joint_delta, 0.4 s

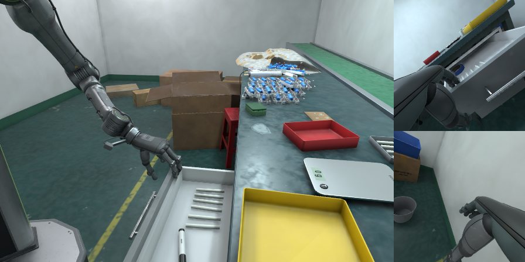R joints 36 15 100 11 -97 12, 728 -265 913, 0 0 -100, 100 0 0, 114, tips 18 -13 147, 25 124 148, 5 125 149, -15 125 145, -33 123 122. L joints -37 29 110 -29 -39 74, 284 575 637, 24 21 -95, -73 -61 -32, 68, tips 18 -13 148, 29 -99 149, 7 -98 149, -12 -48 79, -25 -46 71. Torso joints 722. Camera 969 246 1143, -75 51 -41, 57 82 -1

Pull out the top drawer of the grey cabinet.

L402399579477521433496t499500500i500506500m500501500r500500500l500500500
